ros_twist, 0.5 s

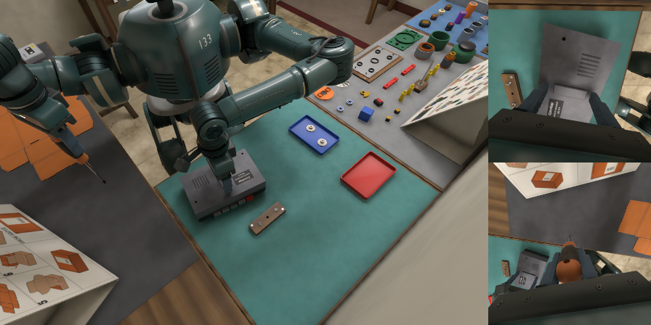R 290 -296 251, 1 -1 -100, -77 -63 -1, 32. L 380 -19 75, 0 0 -100, -100 -7 0, 78. Base. Camera 756 -77 676, -53 18 -83, 39 92 -5

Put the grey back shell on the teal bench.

right_twist: {linear: {x: 0.000, y: 0.000, z: 0.000}, angular: {x: 0.00, y: 0.00, z: 0.00}}
right_gripper: {position: 0.001}
left_twist: {linear: {x: -0.001, y: 0.001, z: -0.005}, angular: {x: 0.00, y: 0.00, z: 0.00}}
left_gripper: {position: 0.038}
cmd_vel: {linear: {x: 0.000, y: 0.000}, angular: {z: 0.000}}
